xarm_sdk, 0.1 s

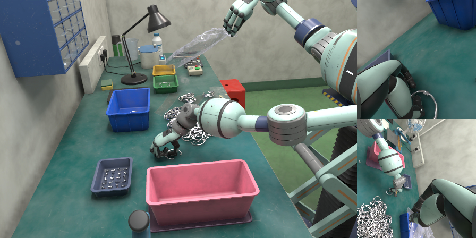R 435 -231 406, 33 -30 -89, 68 74 1, 0, tips 17 38 125, 20 51 126, 4 47 126, -13 47 122. L 715 -69 -5, 1 0 -100, -100 1 -1, 10, tips 17 -29 106, 18 -65 107, 6 -43 74, -10 -40 66. Camera 712 765 629, -6 -87 -49, -100 9 -4
right.set_servo_cartesian([435.4, -230.8, 406.4, 179.6, 26.6, 137.3])
right.set_gripper_position(0)
right.move_thumb(16.8, 37.8, 124.7)
right.move_index(20.1, 50.6, 125.5)
right.move_middle(4.2, 47.5, 125.9)
right.move_ring(-12.6, 47.1, 121.5)
left.set_servo_cartesian([714.7, -69.0, -4.7, -179.6, 0.0, -90.7])
left.set_gripper_position(86)
left.move_thumb(17.2, -29.4, 106.3)
left.move_index(17.6, -64.7, 107.2)
left.move_middle(6.2, -43.4, 74.4)
left.move_ring(-10.2, -40.4, 66.0)

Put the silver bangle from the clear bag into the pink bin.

right.set_servo_cartesian([436.3, -231.0, 406.0, 179.6, 26.6, 137.3])
right.set_gripper_position(2)
right.move_thumb(16.5, 57.9, 116.7)
right.move_index(19.6, 39.1, 120.8)
right.move_middle(4.5, 41.6, 122.3)
right.move_ring(-12.6, 47.0, 121.5)
left.set_servo_cartesian([714.8, -68.9, -7.5, -179.7, 0.1, -90.7])
left.set_gripper_position(28)
left.move_thumb(17.2, -34.4, 106.3)
left.move_index(17.6, -60.7, 108.2)
left.move_ring(-9.5, -40.4, 66.1)
